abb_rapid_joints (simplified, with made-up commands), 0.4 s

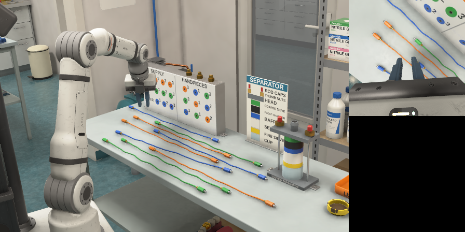R joints -41 14 98 6 53 -21, 462 380 111, 15 24 -96, 86 -52 0, 20. Torso joints 337. Base. Camera -160 -1192 722, 40 84 -37, 89 -45 -6
MoveAbsJ [-41.3,14.1,97.5,6.3,52.8,-20.7], v10, fine, tool0;
g_MoveTo 19.7;
Set_torso [337.0];
Set_base [0.0,0.0,0.0];

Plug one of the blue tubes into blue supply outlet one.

MoveAbsJ [-43.1,24.9,88.1,22.5,50.7,-55.7], v300, fine, tool0;
Set_base [-0.2,0.0,0.0];
